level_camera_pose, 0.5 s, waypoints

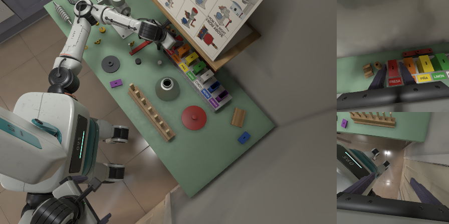R -231 736 -105, 0 100 0, 59 0 -80, 128. L 43 955 587, 46 81 35, 62 0 -79, 45. Camera 1063, 0 97 23, 100 0 0
R442684224500600500559500420128 L511739397546581535562500421045

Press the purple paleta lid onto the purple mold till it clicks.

R442684224500600500559500419128 L510734396547582533557500418046
